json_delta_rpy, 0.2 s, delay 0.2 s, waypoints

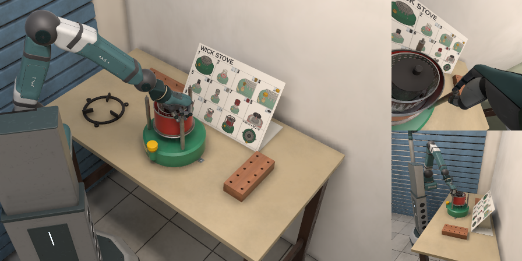R 88 -503 236, 0 -4 -100, 3 -100 4, 3, tips 14 34 124, 16 59 125, 7 44 69. Base. Camera -1178 -327 1427, 70 -13 -70, -18 -98 0

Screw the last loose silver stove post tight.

{"arm": {"position": {"x": 0.3, "y": 0.6, "z": 1.1}, "grip": 0.09, "thumb": {"thumb_x": 2.5, "thumb_y": -4.1, "thumb_z": 0.0}, "index": {"index_x": -1.6, "index_y": 4.6, "index_z": 0.0}, "middle": {"middle_x": 0.0, "middle_y": -0.1, "middle_z": 0.0}}}
